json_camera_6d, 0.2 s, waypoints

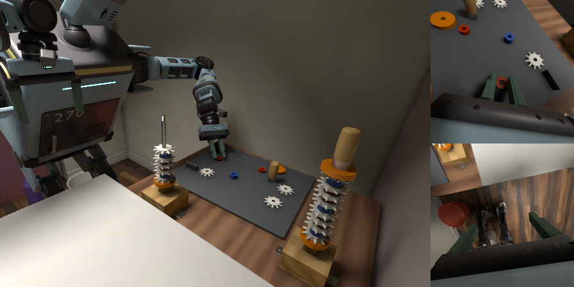R -387 -75 561, -7 90 43, -56 32 -76, 110. L 14 46 884, 22 93 -28, -92 10 -38, 25. Base. Camera 1208, 7 -90 -43
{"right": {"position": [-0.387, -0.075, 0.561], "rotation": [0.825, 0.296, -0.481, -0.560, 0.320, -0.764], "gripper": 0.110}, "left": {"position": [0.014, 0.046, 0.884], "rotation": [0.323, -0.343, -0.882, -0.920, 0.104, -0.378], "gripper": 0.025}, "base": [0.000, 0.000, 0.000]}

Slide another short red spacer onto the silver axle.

{"right": {"position": [-0.387, -0.075, 0.561], "rotation": [0.826, 0.296, -0.481, -0.560, 0.320, -0.765], "gripper": 0.110}, "left": {"position": [0.010, 0.002, 0.848], "rotation": [0.324, -0.342, -0.882, -0.920, 0.103, -0.378], "gripper": 0.000}, "base": [0.000, 0.000, 0.000]}
